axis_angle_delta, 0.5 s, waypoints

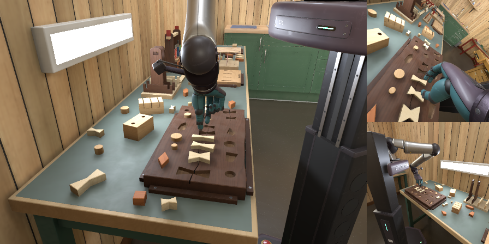R 288 -138 113, 0 -1 -100, -64 -77 0, 27, tips 15 26 124, 23 68 125, 7 68 125, -10 40 66, -21 39 60. Base. Camera 576 453 429, -33 -84 -43, -93 37 -1

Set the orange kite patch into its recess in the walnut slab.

position: -0.2 -0.2 0.0; rotation: 0.16 0.09 -0.98 0.7; gripper: 2.8; thumb: 0.0 -0.1 0.0; index: 0.0 -0.1 0.0; middle: 0.0 0.0 0.0; ring: 0.0 0.0 0.0; little: 0.0 0.0 0.0
base: -5.4 -1.0 -13.1
